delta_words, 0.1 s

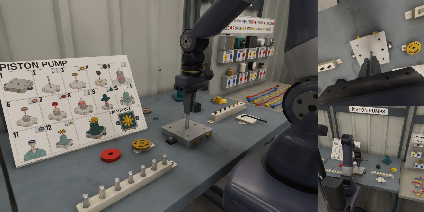R 106 248 654, -1 100 1, -74 0 -67, 11. Base. Camera 352, 0 34 94, 100 -1 0

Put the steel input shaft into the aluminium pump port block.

R right 1 down 1 open 11 B500500500
